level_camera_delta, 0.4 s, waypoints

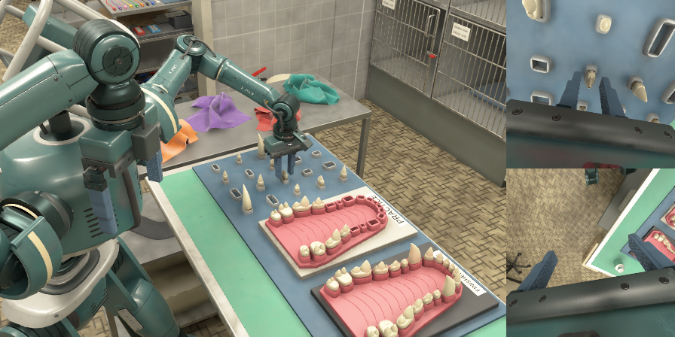R -168 433 565, 0 100 0, 35 0 94, 110. L 80 867 1246, 0 100 0, -90 0 -44, 29. Base. Camera 910, -1 57 82, 100 1 0

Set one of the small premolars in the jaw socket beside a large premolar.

R500500500 L500503500500500500471 B500500500
